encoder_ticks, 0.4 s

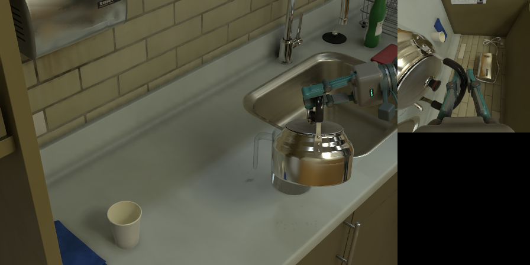R joints -61 107 36 41 -26 -35 112, 456 606 351, 68 69 -26, 13 23 96, 11. Torso joints 667. Base. Camera -45 1420 954, 56 -57 -60, -71 -71 1
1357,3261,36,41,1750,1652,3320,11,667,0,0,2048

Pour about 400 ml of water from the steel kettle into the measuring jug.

1357,3262,36,41,1751,1650,3319,0,667,0,0,2048
